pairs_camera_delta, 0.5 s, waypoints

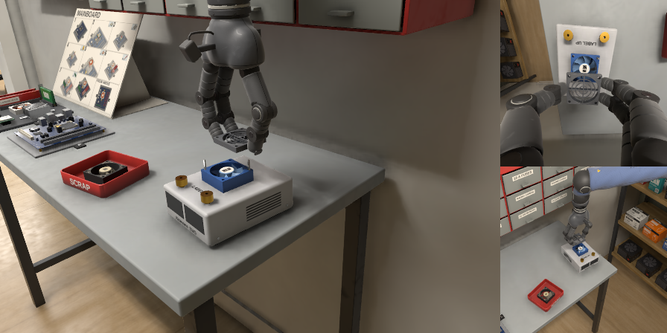R -18 -53 678, 6 90 44, -63 -31 71, 55, tips 0 -40 178, 15 38 178, -15 38 178. Base. Camera 1140, -5 -90 -43

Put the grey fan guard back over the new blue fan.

position x=-21 y=+25 z=-8 grip=-15 thumb thumb_x=+0 thumb_y=+15 thumb_z=-3 index index_x=+0 index_y=-11 index_z=-2 middle middle_x=+0 middle_y=-12 middle_z=-2 | base forward=+0 left=+0 turn_left=+0.0
